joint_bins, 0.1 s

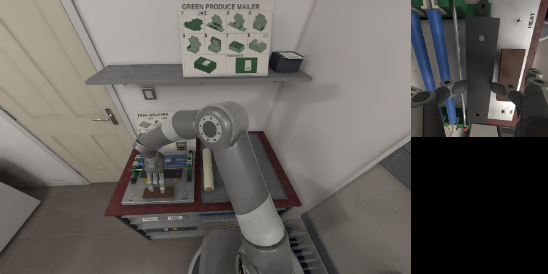R joints -30 38 32 98 -47 57 -124, 420 461 115, 9 1 -100, -99 -9 -9, 45, tips 0 -36 158, 30 106 171, 0 32 160, -30 95 176. Torso joints 763. Base. Camera 21 166 816, 72 7 -69, 10 -99 0

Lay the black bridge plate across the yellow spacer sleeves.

126 130 127 128 126 125 129 50 128 128 128 128 128 128 128 128 128 128 128 128 128 128 128 128
